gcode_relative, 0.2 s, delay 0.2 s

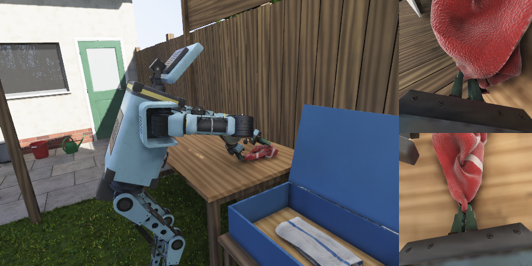R 546 -63 223, 49 10 -87, 20 -98 0, 5. L 777 -26 258, 61 -64 -47, 13 67 -73, 13. Base. Camera -134 -1177 776, 34 90 -28, 93 -37 -6

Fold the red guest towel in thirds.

T1 G91 G1 X0.0 Y0.0 Z0.0 A0.0 B0.0 C0.0 S4.1
T2 G91 G1 X0.0 Y0.0 Z0.0 A0.0 B0.0 C0.0 S7.7
